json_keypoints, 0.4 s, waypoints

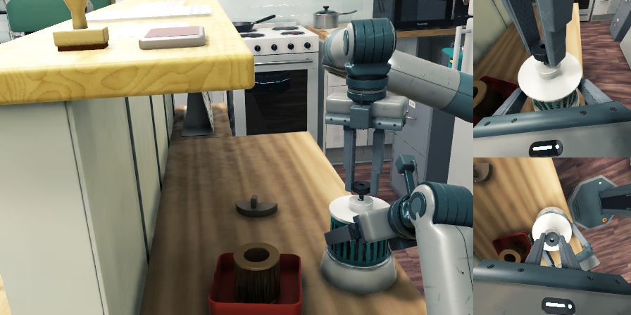R 488 -73 187, 0 0 -100, -89 45 0, 33. L 490 -78 86, 25 -77 -58, -95 -31 0, 106. Camera 694 722 562, 2 -93 -36, -100 -1 -5
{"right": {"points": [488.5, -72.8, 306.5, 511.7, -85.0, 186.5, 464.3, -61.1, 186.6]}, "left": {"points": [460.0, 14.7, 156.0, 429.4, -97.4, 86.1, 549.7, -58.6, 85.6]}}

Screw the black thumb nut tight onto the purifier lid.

{"right": {"points": [488.6, -73.1, 295.1, 509.5, -84.1, 175.1, 466.7, -62.5, 175.2]}, "left": {"points": [459.7, 14.8, 155.1, 431.8, -96.2, 84.7, 547.1, -59.3, 84.9]}}
